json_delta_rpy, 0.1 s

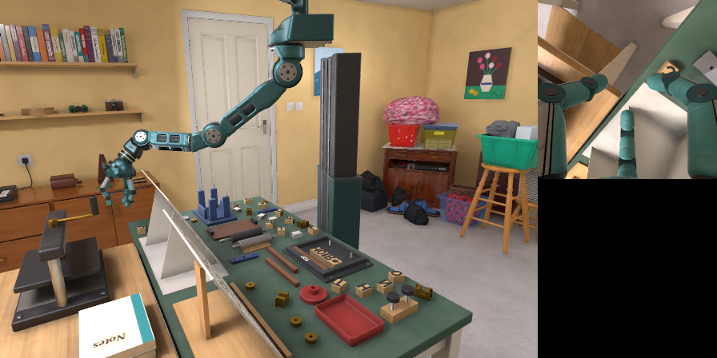R 708 23 148, 14 11 -98, -88 -44 -17, 51, tips 0 -34 152, 30 17 153, -29 17 152. Base. Camera 285 1223 526, -10 -96 -26, -99 11 -3

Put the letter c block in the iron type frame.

{"arm": {"position": {"x": -10.6, "y": -10.4, "z": -21.0}, "rotation": {"roll": 1.9, "pitch": -2.8, "yaw": -0.8}}}
